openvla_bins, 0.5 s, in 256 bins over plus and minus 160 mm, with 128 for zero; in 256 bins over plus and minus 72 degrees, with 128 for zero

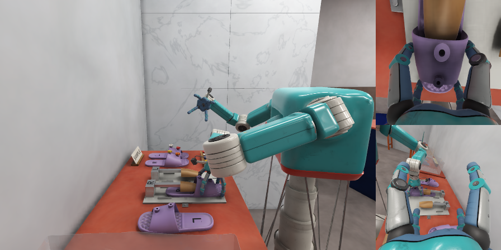R 70 -93 1073, -25 31 -92, -87 33 35, 126, tips 0 -73 123, 72 0 123, 0 72 123, -72 0 123. L 94 260 834, -15 97 19, -77 -24 60, 109, tips 0 65 125, 60 0 126, 0 -58 127, -57 0 126. Base. Camera 468, 0 -98 -22

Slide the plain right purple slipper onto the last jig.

128 128 128 128 128 128 255 128 128 128 128 128 128 128 128 128 128 128 128 97 130 128 129 128 129 190 128 128 128 127 129 127 128 128 128 128 129 128 128 128 128
